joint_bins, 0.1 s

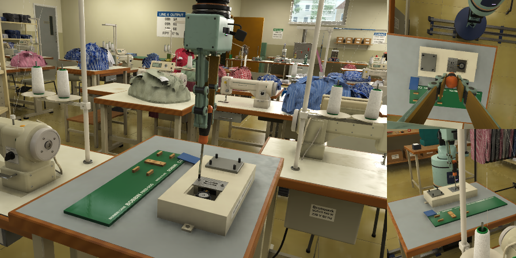R joints 20 22 115 0 42 161, 631 -221 229, 0 0 -100, 2 100 0, 32. Torso joints 152. Base. Camera 377 505 417, 35 -90 -28, -93 -38 5

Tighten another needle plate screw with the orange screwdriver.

128 128 128 128 128 99 0 128 128 128 128
